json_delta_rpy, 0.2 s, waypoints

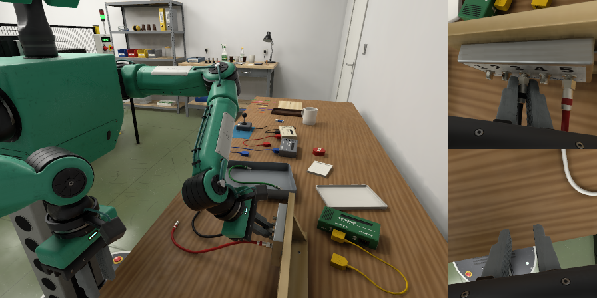R 406 -299 126, 9 0 -100, -5 -100 0, 26. L 656 -42 81, 58 42 -70, 0 -86 -51, 11. Base. Camera 694 -524 511, -26 87 -41, 96 29 0

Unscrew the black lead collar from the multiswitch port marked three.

{"right": {"position": {"x": -0.2, "y": 0.7, "z": 0.3}, "rotation": {"roll": 0.2, "pitch": -0.3, "yaw": -0.3}}, "left": {"position": {"x": 0.0, "y": 0.9, "z": -0.4}, "rotation": {"roll": -16.6, "pitch": 0.0, "yaw": -0.1}, "grip": 0.06}, "base": {"forward": 0.0, "left": 0.1, "turn_left": 0.0}}
